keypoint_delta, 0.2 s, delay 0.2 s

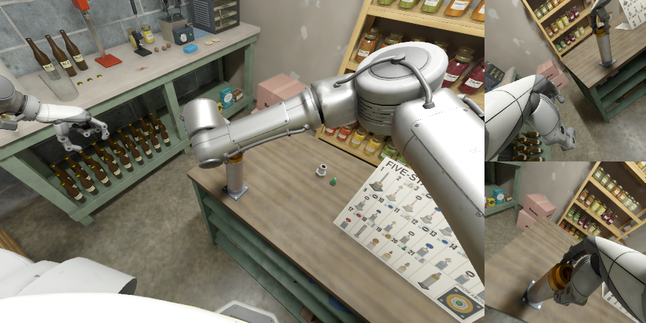R -24 491 452, -1 100 1, 69 0 72, 53, tips 12 13 134, 26 82 135, 7 83 135, -10 44 63. L -462 452 455, 5 100 -6, -73 0 -69, 37, tips 13 -14 128, 16 -88 129, 7 -47 80, -11 -43 71. Base. Camera 704, 0 76 65, 100 0 0

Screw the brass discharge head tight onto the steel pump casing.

R499500498496501542514499455t500500500i500500500m500500500r500499501 L500500500t500500500m500500500r500500499 B500500500
